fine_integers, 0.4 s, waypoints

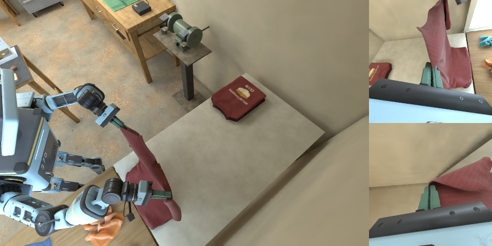R 831 -352 443, 91 -14 -40, -42 -26 -87, 2. L 641 -19 443, 62 -53 -58, -78 -46 -42, 2. Base. Camera 942 -459 1215, -1 48 -88, 99 -12 -7
83087,-35184,44349,-17153,14371,-12534,244,64118,-1915,44292,22163,-15911,14066,248,0,0,0

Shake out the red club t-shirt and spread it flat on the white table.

80938,-36341,44349,-17183,14355,-12532,0,61968,-3072,44292,22073,-15946,14053,18,2090,1301,-1
